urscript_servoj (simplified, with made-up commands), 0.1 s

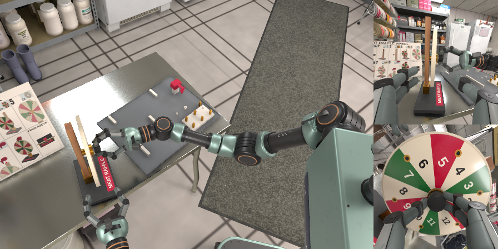R joints 31 5 62 90 -37 -58, 774 -146 210, 82 57 0, 26 -37 89, 25, tips 0 -21 145, 12 21 146, -12 21 146. L joints 27 -4 72 78 -55 12, 695 17 215, 57 -82 -4, -82 -57 0, 69, tips 0 44 146, 12 -42 147, -12 -42 147. Torso joints 762. Base. Camera 438 333 1127, 6 -58 -81, -98 -20 8
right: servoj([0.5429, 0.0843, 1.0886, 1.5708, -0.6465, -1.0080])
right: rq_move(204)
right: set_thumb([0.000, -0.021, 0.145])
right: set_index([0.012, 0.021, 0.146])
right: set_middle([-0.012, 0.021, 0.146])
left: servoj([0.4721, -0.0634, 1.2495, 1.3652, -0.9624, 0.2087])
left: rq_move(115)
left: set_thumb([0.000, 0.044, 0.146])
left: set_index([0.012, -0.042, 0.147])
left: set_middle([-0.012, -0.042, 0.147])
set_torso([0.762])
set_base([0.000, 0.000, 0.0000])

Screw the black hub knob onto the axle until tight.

right: servoj([0.5353, 0.0831, 1.1094, 1.5438, -0.6460, -0.5231])
right: rq_move(233)
right: set_thumb([0.000, 0.009, 0.130])
right: set_index([0.012, -0.003, 0.136])
right: set_middle([-0.012, -0.001, 0.138])
left: servoj([0.4700, -0.0634, 1.2530, 1.3653, -0.9626, 0.2092])
left: set_index([0.012, -0.043, 0.147])
left: set_middle([-0.012, -0.043, 0.147])
set_base([0.000, 0.000, -0.0001])
